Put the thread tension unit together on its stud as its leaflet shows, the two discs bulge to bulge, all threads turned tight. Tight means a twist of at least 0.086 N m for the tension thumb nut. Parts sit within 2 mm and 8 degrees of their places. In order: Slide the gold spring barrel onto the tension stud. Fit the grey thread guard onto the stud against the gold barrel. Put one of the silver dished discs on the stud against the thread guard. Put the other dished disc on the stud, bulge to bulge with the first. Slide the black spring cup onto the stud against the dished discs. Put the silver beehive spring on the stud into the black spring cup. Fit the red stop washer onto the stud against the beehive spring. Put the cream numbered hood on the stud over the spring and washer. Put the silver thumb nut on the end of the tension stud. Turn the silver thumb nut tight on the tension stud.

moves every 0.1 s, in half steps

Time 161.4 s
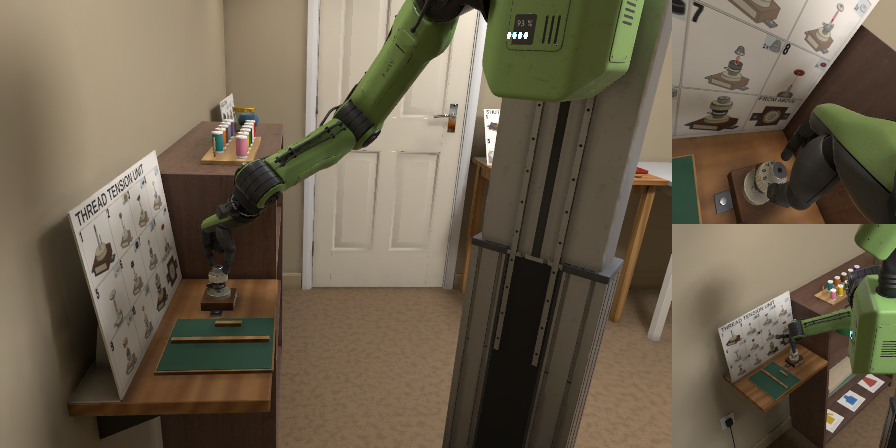C520 R444608480497600502424496565019t515524624i515572626m506543574r490540566e513538515

Ri501498499
R502500501i500499500
R507502494498500499500
R513504490499500497500
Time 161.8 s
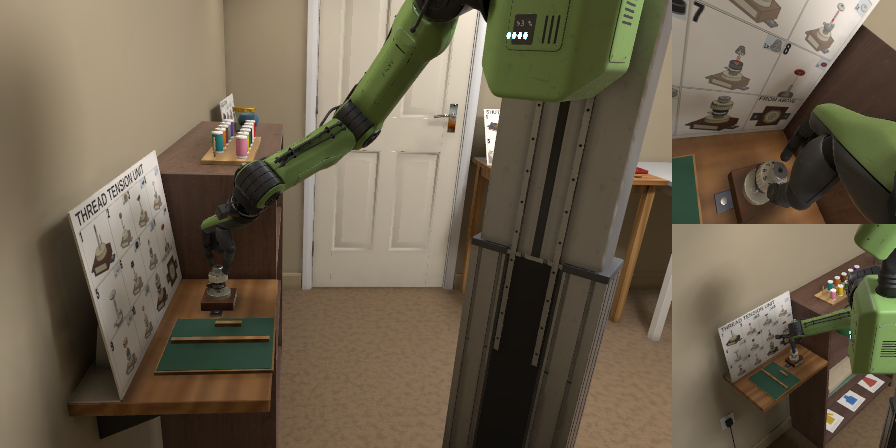C520 R444608480497600502424497565018t515524624i515570625m506543574r490540566e513539515

R519502495
R523500503
R525500502498500499500
R526500496i501495499
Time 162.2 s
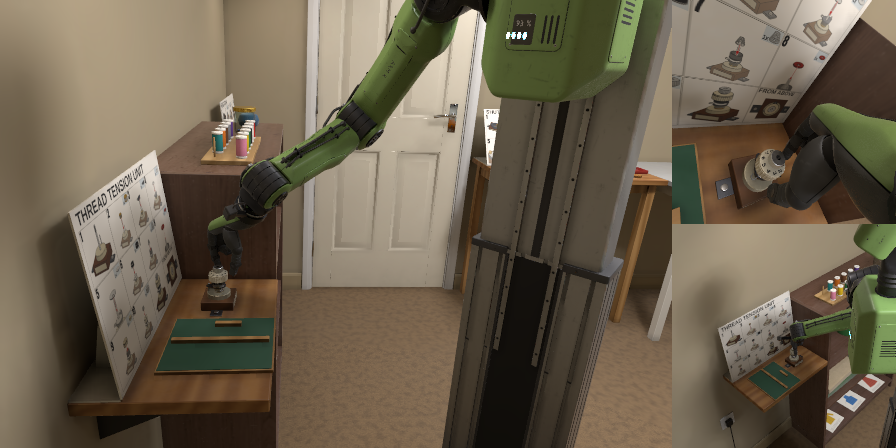C520 R448609480499600502424498565020t515524624i515574626m506543574r490540566e515538517

R521500485497500497500i501494499
R516500477497500497500i501493499
R504498469497500497500
R493498471i501495500
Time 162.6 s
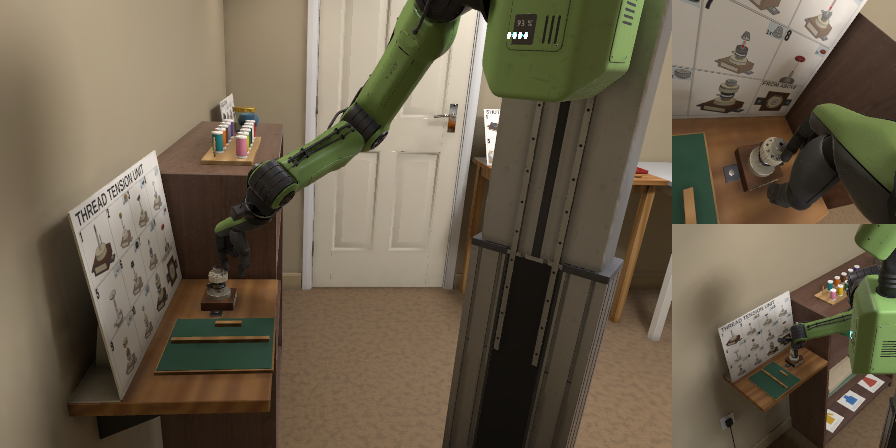C520 R452608476501600500424501565017t515524624i515568625m506543574r490540566e517540515

R483500478
R479502487i500501500
R477500497i500503500
R478500506501500503500i499503500
